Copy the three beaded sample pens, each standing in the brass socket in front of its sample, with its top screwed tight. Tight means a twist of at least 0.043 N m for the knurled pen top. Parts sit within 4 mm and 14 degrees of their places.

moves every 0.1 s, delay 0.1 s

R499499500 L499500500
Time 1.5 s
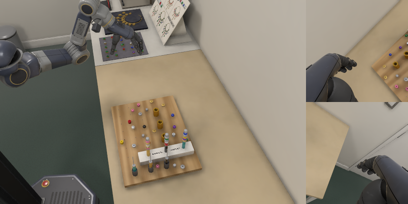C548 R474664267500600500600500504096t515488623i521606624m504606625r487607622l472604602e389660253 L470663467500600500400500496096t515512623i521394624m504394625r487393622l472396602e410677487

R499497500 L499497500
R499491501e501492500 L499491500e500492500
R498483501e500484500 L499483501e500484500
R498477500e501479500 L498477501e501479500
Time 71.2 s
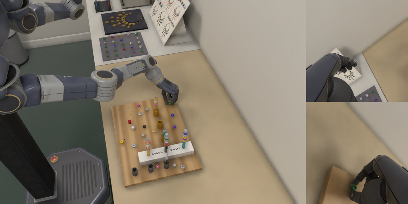C548 R518734459498597476600500492004t515534625i516562626m506544568r490541561l479540556e454656409 L462639536500600500403500477096t515512623i521394624m504394625r487393622l472396602e399653544

Rt500496500i500504500
Rt500496500i500503500m500500501r500500501l500500501
Rm500500502r500500502l500500502
Ri499500500m500499503
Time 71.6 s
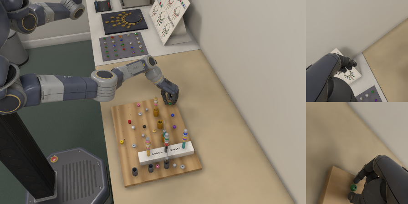C548 R518734459498597476600500492010t515529625i516566626m507544570r490541563l479540557e454656409 L462639536500600500403500477096t515512623i521394624m504394625r487393622l472396602e399653544

Rm500499503r500500502l500500502
Rm500500502r500500502
R498495499m500500502
R498488498r500500502l500499501
R499478496m500501502r500499501
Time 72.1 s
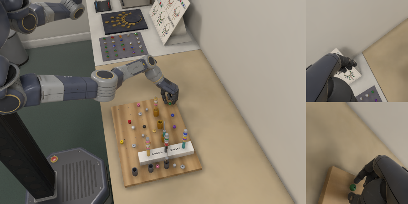C548 R518732459498597476600500492010t515529625i515566626m507543572r490541565l478540558e454655409 L462639536500600500403500477096t515512623i521394624m504394625r487393622l472396602e399653544

R498468493501501500500e512482484
R496460483503503500500l501500501e516477467
R494455470505504500500e518477453
R491459457506505500500e514480441
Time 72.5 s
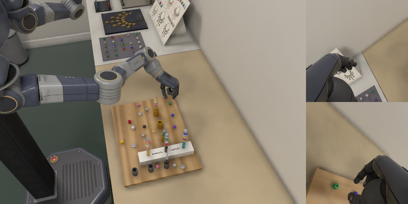C548 R517718454498598479599500490010t515529625i515565626m507544574r490540566l479539559e460648399 L462639536500600500403500477096t515512623i521394624m504394625r487393622l472396602e399653544

R489466448508507499500e508485436
R488473443509508499500e500490433
R488477441509508499500e493493435
R487478441508508499500e486495437
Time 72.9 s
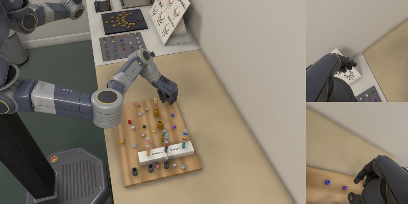C548 R513703432499600491598499480010t515529625i515565626m507544574r490540566l479539560e464641370 L462639536500600500403500477096t515512623i521394624m504394625r487393622l472396602e399653544

R487479441508508499500e479496438
R488479441509507498500e472496439
R487479441509508498500e466498442
R487480441509508498500e461497447
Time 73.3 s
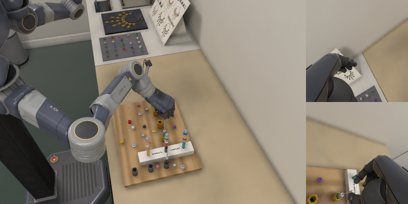C548 R508694406502600505595500468010t515529625i515565626m507544574r490540566l479539560e455639341 L462639536500600500403500477096t515512623i521394624m504394625r487393622l472396602e399653544

R487483442508508497500e457499453
R488492447507507497500e455506460
R489505454507506497500e457511470
R492522466505505498500
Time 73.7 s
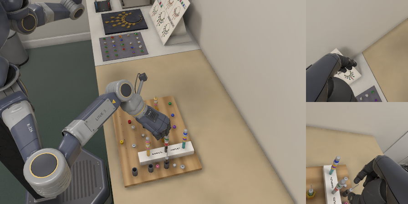C548 R504689382508598517591500458010t515529625i515565626m507544574r490540566l479539560e436639319 L462639536500600500403500477096t515512623i521394624m504394625r487393622l472396602e399653544

R494538477503503498500
R497550487e484529498
R498556495e492528504
R499553499e496527507
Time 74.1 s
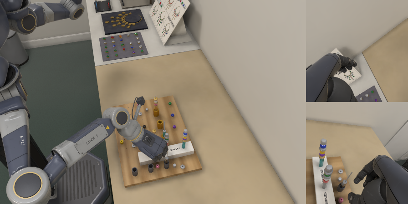C548 R502707373510597520589500454010t515529625i515565626m507544574r490540566l479539560e423649313 L462639536500600500403500477096t515512623i521394624m504394625r487393622l472396602e399653544

R499544500e497524508
R498531500e499517507
R498518500
R499508500
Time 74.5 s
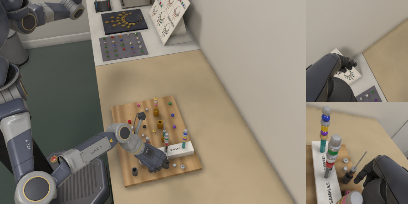C548 R502726373510597520589500454010t515529625i515565626m507544574r490540566l479539560e421660316 L462639536500600500403500477096t515512623i521394624m504394625r487393622l472396602e399653544

hold
R499499500
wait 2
R499499500
R499501501
R499505501501501500500
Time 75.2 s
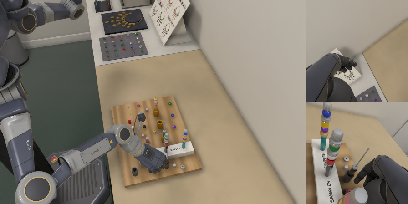C548 R502726373511597520589500454010t515529625i515565626m507544574r490540566l479539560e421661316 L462639536500600500403500477096t515512623i521394624m504394625r487393622l472396602e399653544

R499508501
R498509501
R499508500
R499508499
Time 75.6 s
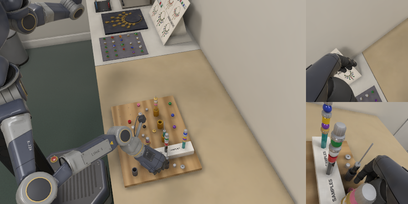C548 R502729374511597521588500453010t515529625i515565626m507544574r490540566l479539560e421663317 L462639536500600500403500477096t515512623i521394624m504394625r487393622l472396602e399653544

R499508500
R499508500
R499505500
hold
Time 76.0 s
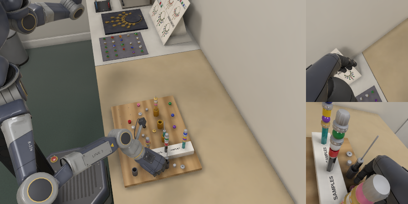C548 R502733373511597521588500453010t515529625i515565626m507544574r490540566l479539560e420665318 L462639536500600500403500477096t515512623i521394624m504394625r487393622l472396602e399653544

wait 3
Rt501499499
R499500501
hold
R499499501
Rt501498501
hold
Rt501501501i501494500
Rt501504501i501493500
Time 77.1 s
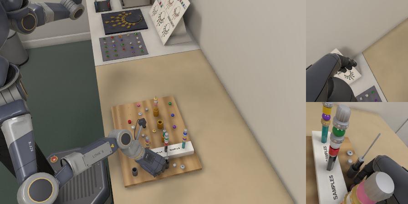C548 R502734374511597521588500453010t515529624i515565626m507544574r490540566l479539560e420666318 L462639536500600500403500477096t515512623i521394624m504394625r487393622l472396602e399653544

Ri501492499
Rt500505500i501493499
Rt500503499i500495499
Rt501508497i501492497m500500498r500501498l500500498
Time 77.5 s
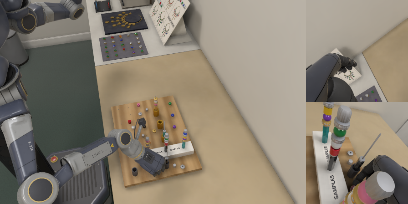C548 R502734374511597521588500453005t515532625i516559626m507544574r490540566l479539560e420666319 L462639536500600500403500477096t515512623i521394624m504394625r487393622l472396602e399653544

Ri501493498m500500497r500500497
Rt501505498i501496498m500500497l500500497
Rm500500497r500500497
R499495500m500500497l500500498e504495499
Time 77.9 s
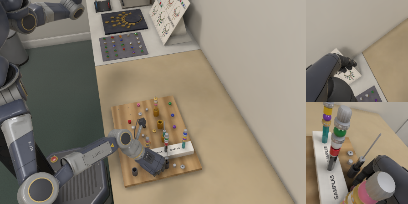C548 R502734374511597521588500453004t515532624i516558626m507544572r491540563l479539558e420666319 L462639536500600500403500477096t515512623i521394624m504394625r487393622l472396602e399653544

R499489500l500501498
R499480499
R500470498
R499457500e506477492
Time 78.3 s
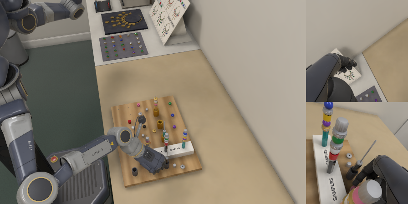C548 R502729374511597521588500453004t515532624i516558625m507544569r491540561l479540555e421663317 L462639536500600500403500477096t515512623i521394624m504394625r487393622l472396602e399653544

R499446500e508469491
R498441502e508469493
R497442506e509472496
R493454513500498500500t500506499i500495499m500500499r499501499e511477500
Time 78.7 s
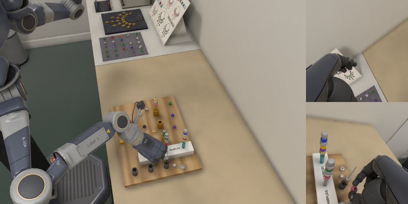C548 R502707374511597521588500453004t515532624i516558625m507544569r491540561l479540555e423651313 L462639536500600500403500477096t515512623i521394624m504394625r487393622l472396602e399653544

R488469522500496500500t501506499i501494499l500500499e513485504
R483487533500494500500t501507498m500500498r499501498e517495509
R480503543500493500500t501506498l500500498e523504515
R477517548500492501500m500500498e525513519
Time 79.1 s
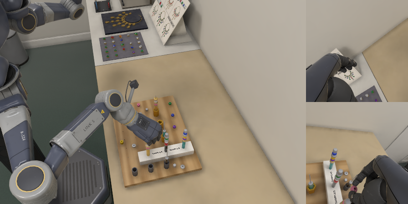C548 R496692384510597521591500458004t515532624i516558626m507544568r490541560l478541554e429644315 L462639536500600500403500477096t515512623i521394624m504394625r487393622l472396602e399653544

R475524550500492501500t501506499r500501499e526518523
R475526550500492500500e526521528
R475526550500491500500e525522532
R475526550500491500500e525520537
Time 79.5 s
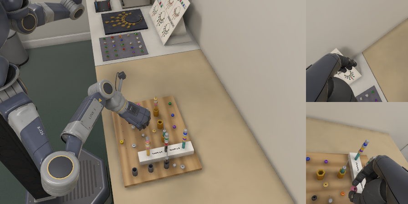C548 R486702406507597522595500470003t515533624i516558626m507544566r490542559l478541553e440651325 L462639536500600500403500477096t515512623i521394624m504394625r487393622l472396602e399653544

R475527550501492500500e523519539
R475527550501492500500e519522542
R476527548500492500500e515522543
R477529545500492500500e510521542
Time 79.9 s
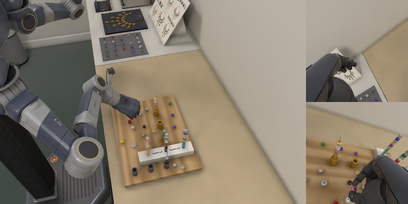C548 R474714429503597523598501482003t515533624i516558626m507544566r490542559l478541553e450661343 L462639536500600500403500477096t515512623i521394624m504394625r487393622l472396602e399653544

R480531540501493499500i500493498e505519538
R485529527501496499500t502507498e500516527
R491524514500498500500m500500499r500500499e498512515
R496517506e498507506
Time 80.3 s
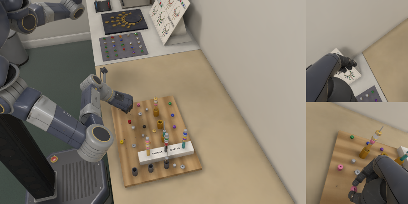C548 R465729446502597523600500492003t515533624i516558626m507544566r490542559l478541553e452670361 L462639536500600500403500477096t515512623i521394624m504394625r487393622l472396602e399653544

R499511501501499500500t501507498l500501499
R500505498
hold
hold
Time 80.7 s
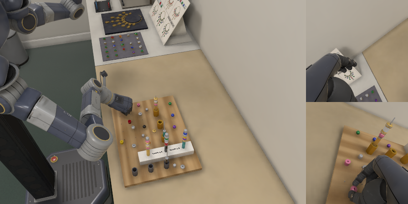C548 R465733447501597523600500493003t516533624i516558626m507544565r490542558l478541552e451672361 L462639536500600500403500477096t515512623i521394624m504394625r487393622l472396602e399653544

hold
hold
hold
R500500498
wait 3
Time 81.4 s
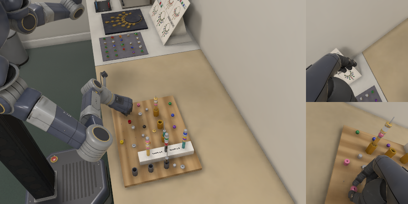C548 R465733447501597524600500493003t516533624i516558626m507544565r490542558l478541552e451672360 L462639536500600500403500477096t515512623i521394624m504394625r487393622l472396602e399653544

Rt500503499i501496499
Rt500501500i500499500
Rt500499500i500502500
Rt500497500i499503500
Rt500496500i499504500
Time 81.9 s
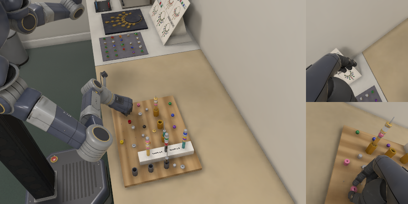C548 R465733447501597524600500493005t516532625i516559626m507544565r490542558l478541552e451672360 L462639536500600500403500477096t515512623i521394624m504394625r487393622l472396602e399653544

Rt500492500i499509500m500500502r500500502l500500501
Rt500494500i500509499m500499505r500500503l501499504
Rm500500504r500499504l500499503
Rm499501504r500500504l501498505
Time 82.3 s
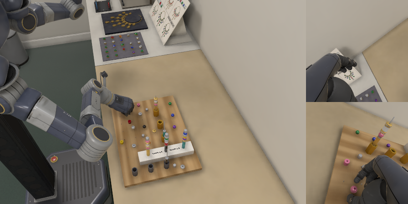C548 R465733447501597524600500493016t515525624i515568626m507543568r490542560l478541554e451672360 L462639536500600500403500477096t515512623i521394624m504394625r487393622l472396602e399653544

Ri500501500m499501503r500500502
R499497499m500499504r500500502
R499493499m500499504r500500502l500500502
R499485499m500500502
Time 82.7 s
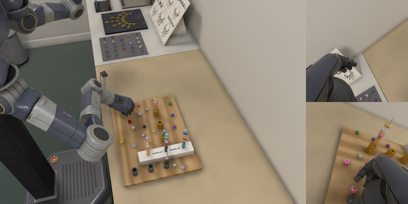C548 R465733447501597524600500493018t515524624i515570625m506543572r490541563l479539558e451671360 L462639536500600500403500477096t515512623i521394624m504394625r487393622l472396602e399653544

R499476499i500499500r500500502
R500466499499500500500r500499501e509486501
R500455499m500500501l501500500e512481503
R499447500498499500500r500499501e513479505
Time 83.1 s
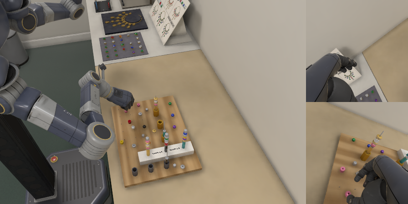C548 R465720447501597523600500493018t515524624i515570625m506544574r490541565l478539559e453668360 L462639536500600500403500477096t515512623i521394624m504394625r487393622l472396602e399653544

R499444500497499500500e514476508
R499447500497499500500e513475510
R499454500496498500500e511478511
R499465500497498501500e508482510
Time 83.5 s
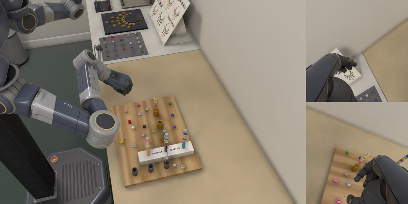C548 R465696447501598519600500495018t515524624i515570625m506543574r490540566l479539559e459658363 L462639536500600500403500477096t515512623i521394624m504394625r487393622l472396602e399653544

R499477500498499501500
R500488499
R500496499
R499499499
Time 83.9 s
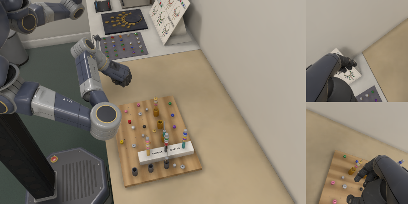C548 R465688447500599516600501496018t515524624i515570625m506543574r490540566l479539559e461652367 L462639536500600500403500477096t515512623i521394624m504394625r487393622l472396602e399653544

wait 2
Rt500499500i500502500
Rt499492502i499510502
Rt499479502i499523502
Rt500470499i500530499
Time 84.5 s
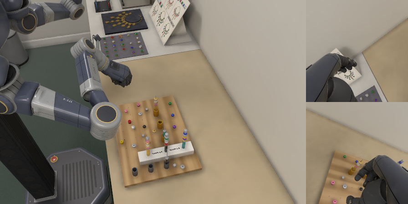C548 R465688447500599516600501496031t514516626i515581628m506544575r490540566l479539559e461652367 L462639536500600500403500477096t515512623i521394624m504394625r487393622l472396602e399653544

Rt501472497i501525496
hold
Rt500492498i500506498
hold
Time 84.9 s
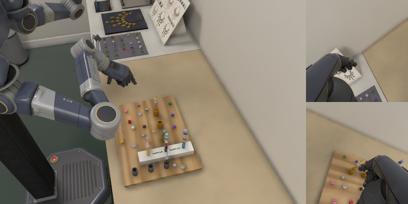C548 R465688447500599516600501496069t515489623i515602625m506544575r490540566l479539559e461652367 L462639536500600500403500477096t515512623i521394624m504394625r487393622l472396602e399653544

hold
hold
R499502499499499497500t500506501i500497501
R499505499498499496500t500515501i500489501
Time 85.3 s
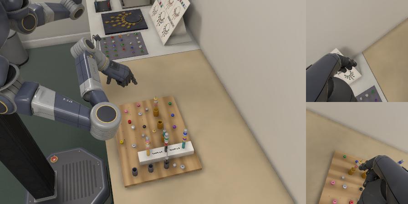C548 R465688447501599516600500497071t515488623i515604624m506544575r490540566l479539559e461652367 L462639536500600500403500477096t515512623i521394624m504394625r487393622l472396602e399653544

R499506499498499497500t500515499i500488501
R500507499t500513495i500488498
R499510499498500500500t500511488i500489489
R499514498498499500500t501511484i501487482
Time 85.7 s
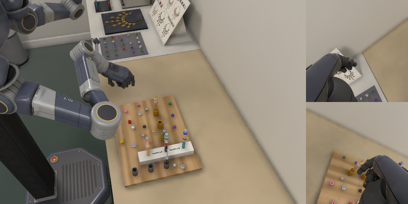C548 R465692447504599512600496498042t515508619i515587623m506544575r490540566l479539559e461653368 L462639536500600500403500477096t515512623i521394624m504394625r487393622l472396602e399653544

R499517499498499500500t501510487i501490485
R500518499497499500500t501513493i501490492e499503501
R499519499497499500500i501490498e500502500
R499521499497499500500t501508499
